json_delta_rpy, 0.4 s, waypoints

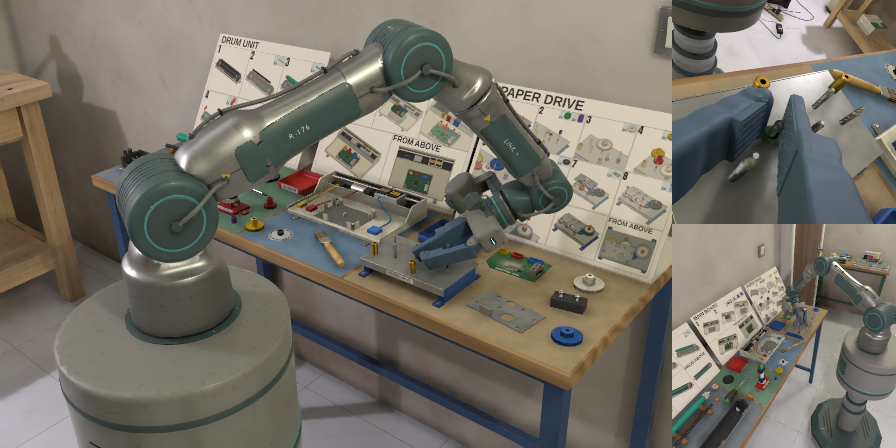R 391 -282 57, -31 81 -49, 88 44 18, 11. Base. Camera -778 -559 741, 83 31 -46, 33 -94 -6

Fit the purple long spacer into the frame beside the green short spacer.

{"arm": {"position": {"x": 0.2, "y": 0.3, "z": 0.2}, "rotation": {"roll": 0.0, "pitch": -0.1, "yaw": 0.0}, "grip": 0.28}}
